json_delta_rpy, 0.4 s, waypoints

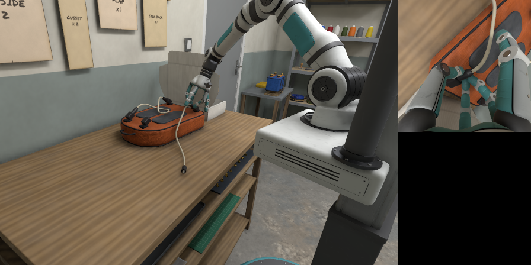R 685 -40 129, 12 39 -91, 98 10 17, 12, tips 0 -15 145, 89 -29 145, 7 12 145, -5 12 145, -89 -29 145. Base. Camera -124 715 452, 65 -65 -39, -69 -72 5

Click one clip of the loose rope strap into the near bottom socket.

{"arm": {"position": {"x": 0.1, "y": -0.6, "z": 0.0}, "rotation": {"roll": 0.0, "pitch": -0.1, "yaw": 0.0}, "grip": 0.12, "thumb": {"thumb_x": 0.0, "thumb_y": -4.5, "thumb_z": -0.3}, "index": {"index_x": 0.1, "index_y": -0.1, "index_z": -0.1}, "middle": {"middle_x": 2.9, "middle_y": 3.8, "middle_z": -0.4}, "ring": {"ring_x": -3.1, "ring_y": 3.6, "ring_z": -0.3}, "little": {"little_x": -0.7, "little_y": -0.3, "little_z": -0.3}}, "base": {"forward": -0.1, "left": 0.1, "turn_left": 0.0}}
